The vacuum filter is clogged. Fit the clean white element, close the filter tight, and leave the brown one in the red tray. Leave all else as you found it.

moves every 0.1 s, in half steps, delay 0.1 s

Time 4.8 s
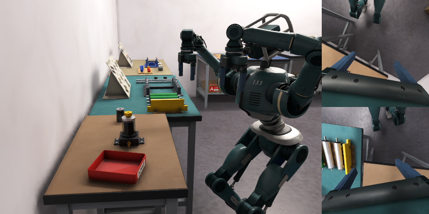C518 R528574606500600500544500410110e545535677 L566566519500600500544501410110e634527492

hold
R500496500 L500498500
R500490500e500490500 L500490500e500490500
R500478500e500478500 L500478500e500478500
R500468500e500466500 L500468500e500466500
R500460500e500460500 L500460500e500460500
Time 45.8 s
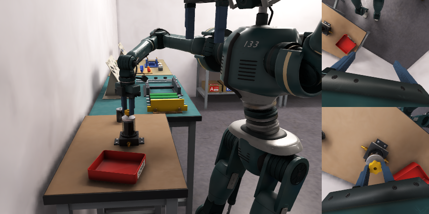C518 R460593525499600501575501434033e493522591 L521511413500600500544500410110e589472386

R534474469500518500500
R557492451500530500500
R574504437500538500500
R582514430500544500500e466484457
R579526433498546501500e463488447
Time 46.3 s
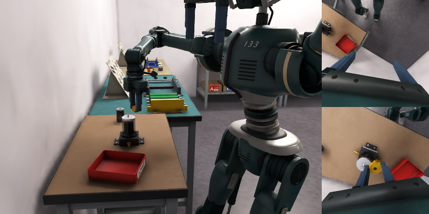C518 R474590514500600501558501418033e488519584 L521511413500600500544500410110e589472386

R564554446498546501500e464504443
R548582462498546501500e467524446
R525600481498542501500e474536460
R510604492498536501500
R500598500500528500500
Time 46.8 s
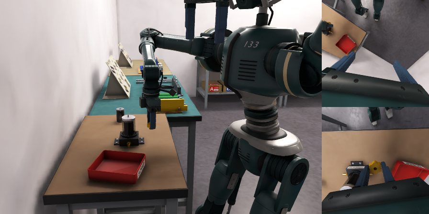C518 R486608504500600501522501402033e480525572 L521511413500600500544500410110e589471386

R499584503500520500500
R499562503
R500546500
R500524500
R500508500
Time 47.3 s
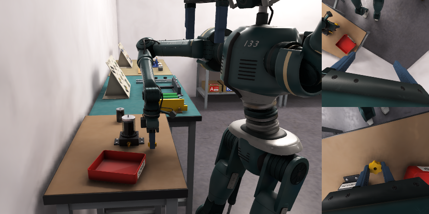C518 R486626504500600501510501401033e478533568 L521511413500600500544500410110e589471386

hold
hold
R500502500
R500506500
R500508500
R500510500
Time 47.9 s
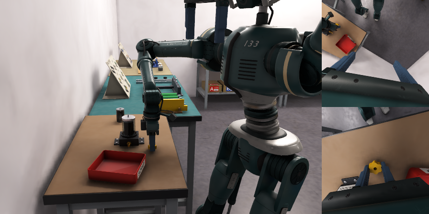C518 R486627504500600501510501401033e478534567 L521511413500600500544500410110e589471385

R500510500
R500500500
hold
hold
hold
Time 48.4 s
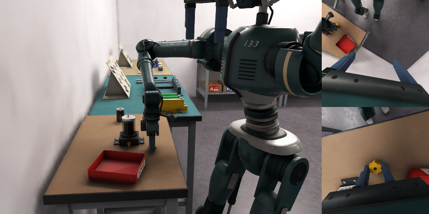C518 R486627504500600501510501401033e478534567 L521511413500600500544500410110e589471385

hold
hold
R500500500500500500522
hold
hold
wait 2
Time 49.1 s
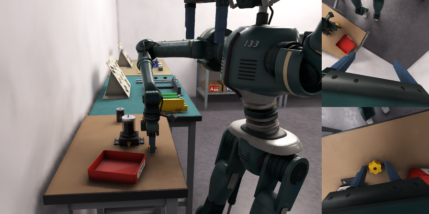C518 R486627504500600501510501401055e478534567 L521511413500600500544500410110e589471386

hold
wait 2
R500478500500500500516
R500452500
R500422500
R500402500500502500500
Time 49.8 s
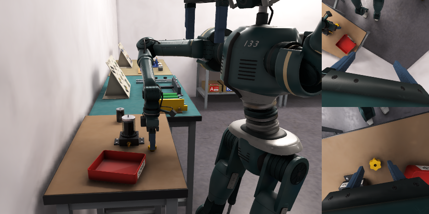C518 R486618504500600501510501401071e479530570 L521511413500600500544500410110e589471386

R498392501
R494392502500500500510e517450526
R480400515
R462412532
R439440550
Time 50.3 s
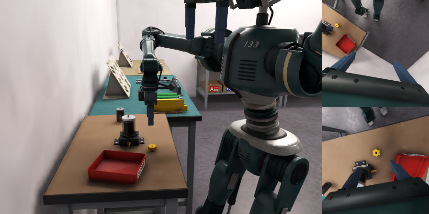C518 R482592507499600500510500401081e485519580 L521511413500600501544501410110e589472386

R424470564
R418492568
R419502568
R436524554e515508518
R458548538
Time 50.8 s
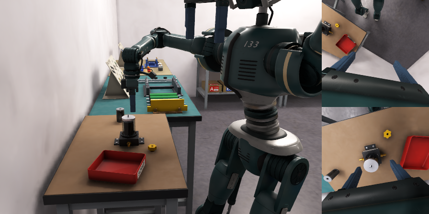C518 R463590523500600500510500401081e493522591 L521511413500600500544501410110e589472386

R479570518
R492582507
R498570501500500500500
R500548500
R502524499
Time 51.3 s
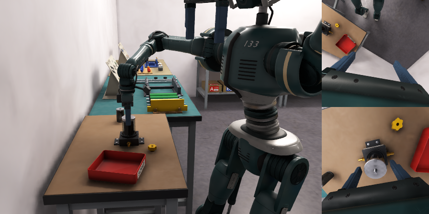C518 R460607525500600500510500401081e491526589 L521511413500600500544500410110e589472386

hold
R500500500
hold
R498500501500500500470
hold
R500500500
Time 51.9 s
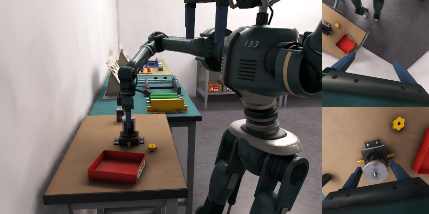C518 R460608525500600500510500401071e490526589 L521511413500600500544500410110e589472386

hold
hold
hold
R500496500500500500493
R500476500500500500504
R499452498
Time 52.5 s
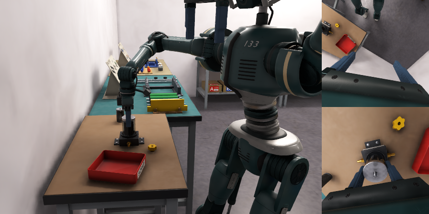C518 R460607525500600500510500401058e491526589 L521511413500600500544500410110e589472386

R499424498
R502404499e512474511
R500392500e511472509
R501396502e511476509
R510420518e518490515
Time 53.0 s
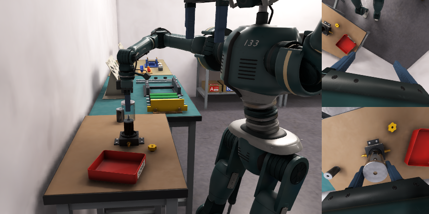C518 R460585525500600500510500401058e494520592 L521511413500600500544500410110e589471385

R519446536e532502531
R531474566e553522550
R540496588e574540563
R546514598
R543526595
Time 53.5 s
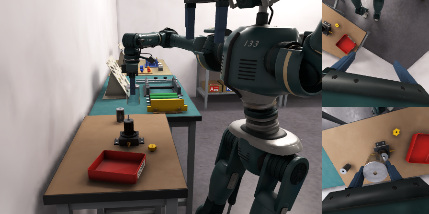C518 R466575538499600500510500401058e505524602 L521511413500600501544501410110e589471385

R537552578
R528578558
R515598533e535520511
R505606513e509512501
R501604502e488496496
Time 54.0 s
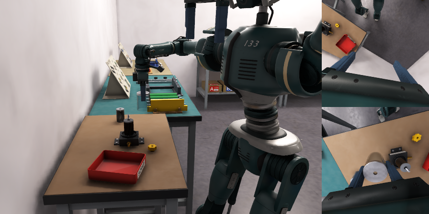C518 R474594556500600500510500401058e523535612 L521511413500600500544501410110e589471385

R501596502e478486493
R501572502e478486493
R500548500
R499530498
R500522500
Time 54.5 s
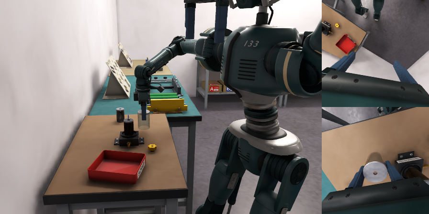C518 R474614556500600500510500401058e519532610 L521511413500600500544500410110e589471386

R500512500
hold
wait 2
R500500500
R500504500
R500508500
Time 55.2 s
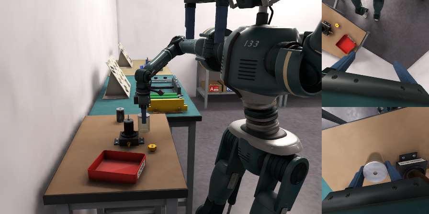C518 R474616556500600500510500401058e518532610 L521511413500600500544500410110e589471386

R500510500
R500500500
hold
hold
hold
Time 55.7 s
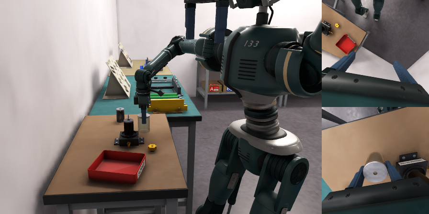C518 R474616556499600500510500401058e518532610 L521511413500600500544500410110e589471385

hold
hold
R500500500500500500522
hold
hold
hold
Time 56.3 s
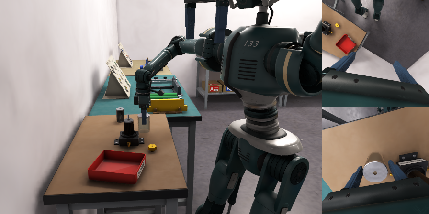C518 R474616556499600500510500401080e518532610 L521511413500600500544500410110e589471386

hold
hold
R500490500500500500476
R500470500
R500444500
R499422498
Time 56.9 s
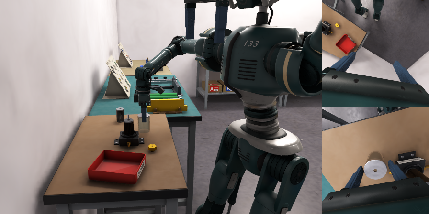C518 R474610556499600500510500401062e520533611 L521511413500600500544500410110e589471386

R497410491500500500504
R490406478
R479420456
R469446433
R460470414
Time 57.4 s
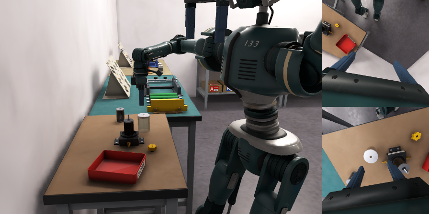C518 R470590548499600500510500401066e515530608 L521511413500600500544500410110e589471386

R456488407
R459502410e415468436
R465514421
R472532444
R485560469
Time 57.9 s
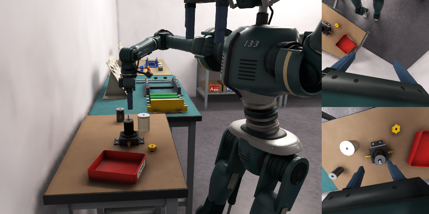C518 R461591527500600501510501401066e494524593 L521511413500600500544500410110e589471386

R494578487
R499584498
R500572500
R500552500
R501530502
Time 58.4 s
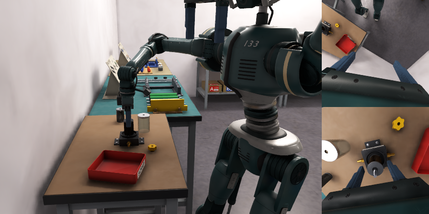C518 R460609525500600500510500401066e490529589 L521511413500600500544500410110e589471386

R501514502
hold
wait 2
R500500500500500500470
hold
hold
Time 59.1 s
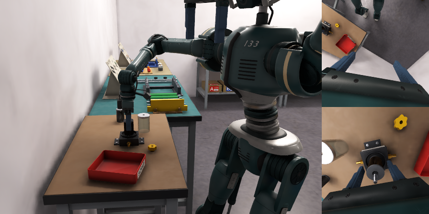C518 R460611525500600500510500401057e490529588 L521511413500600500544500410110e589471386

hold
hold
hold
R500488500
R500468500500500500493
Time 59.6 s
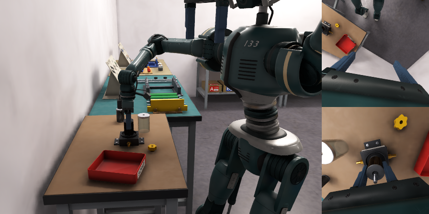C518 R460611525500600500510500401041e490529589 L521511413500600500544500410110e589471386

R499440498500500500504e510478509
R499414498
R500398500
R500392500
R499406490
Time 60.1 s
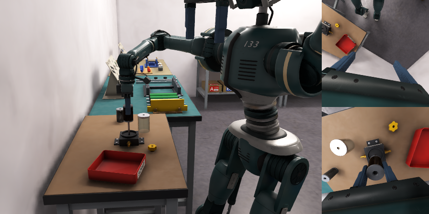C518 R460592525499600500510500401041e493525591 L521511413500600501544501410110e589472386

R499428473
R497458448
R496484421e456472439
R496502400
R495508392
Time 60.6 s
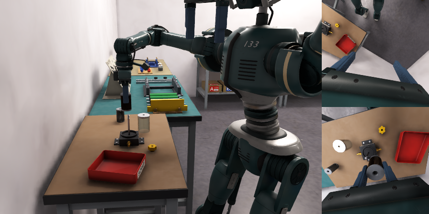C518 R460579513500600501510501401041e488519584 L521511413500600500544500410110e589472386

R496508389
R496508389
R494510390
R494512390e473496397
R497528398
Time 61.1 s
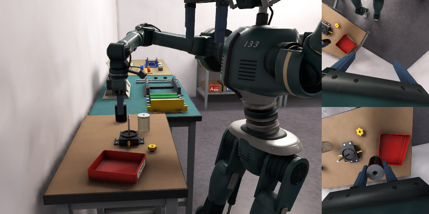C518 R459581484500600501510501401041e476516559 L521511413500600500544500410110e589472386

R497550410
R498574433
R497590459499500503500
R498586482
R499568496
